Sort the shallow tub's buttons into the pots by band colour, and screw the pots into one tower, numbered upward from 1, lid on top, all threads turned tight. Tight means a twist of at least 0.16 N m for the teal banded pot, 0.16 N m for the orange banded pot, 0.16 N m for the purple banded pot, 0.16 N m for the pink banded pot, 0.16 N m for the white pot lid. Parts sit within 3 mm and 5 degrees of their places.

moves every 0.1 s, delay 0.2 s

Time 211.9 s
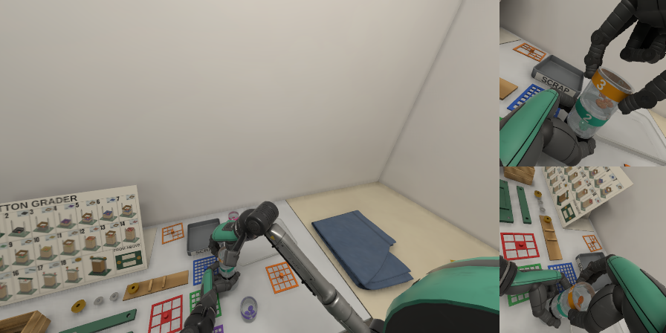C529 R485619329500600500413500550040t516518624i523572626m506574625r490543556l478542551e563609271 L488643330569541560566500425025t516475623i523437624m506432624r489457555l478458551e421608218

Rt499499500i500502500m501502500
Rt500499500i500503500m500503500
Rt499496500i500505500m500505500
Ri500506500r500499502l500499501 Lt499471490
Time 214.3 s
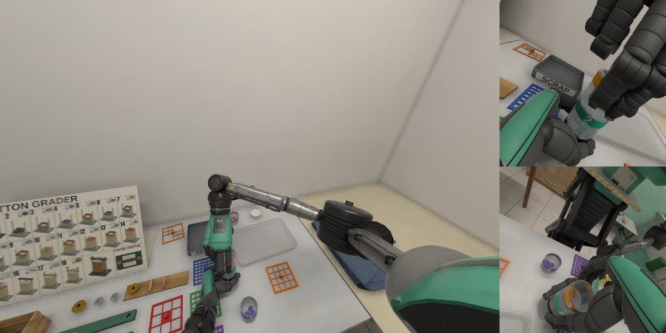C529 R485619328500600500506500400056t515511625i523582626m506582626r490540566l478539559e553572316 L488644330569541560566500425026t515476623i523438624m507432624r489457555l478458551e421608218

Rt500504500i500495500m500494500
Rt500504500i500495500m500494500
R500500500t500504500i500495500m500494500
Rt500503499i500498499m500498499
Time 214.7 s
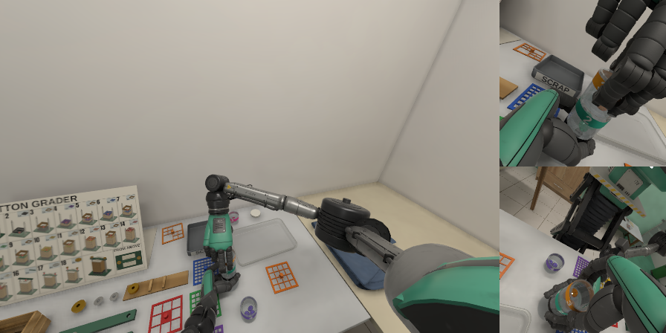C529 R485619328500600500509500400044t515516625i524576626m506575626r490540566l478539559e552571316 L488644330568541560566500425026t515476623i523438624m507432624r489457555l478458551e421608218

Rt500512498i500495499m500495498r500500498l501500499
Rt501521496i499491498m500491497r500500497l501500497
Rt502524495i499489498m500489496
R500500500500508500500t502524495i499487498m500488496r500500497e507494503
R500500500500519500500m500487496r500500497l501500498e516492503
R500500501500533500500l501501498
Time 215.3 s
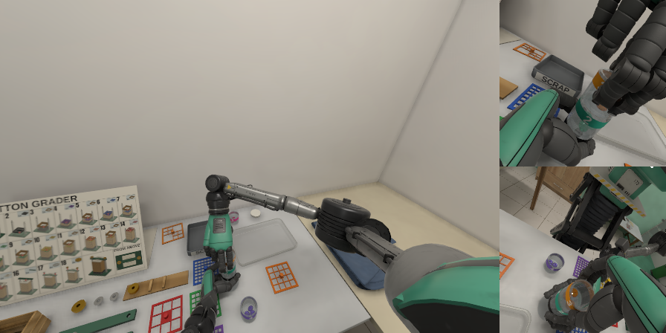C529 R485619328500600500509500400041t515518624i524574625m506573625r490540563l479539557e552571316 L488644330569541560566500425026t515476623i523438624m507432624r489457555l478458551e421608218

R499501501500543500500r500500497l500501498
R499501501500550500500l500500498
R499501501500552500500r499500497l500500498e544509485
R500501501500552501500
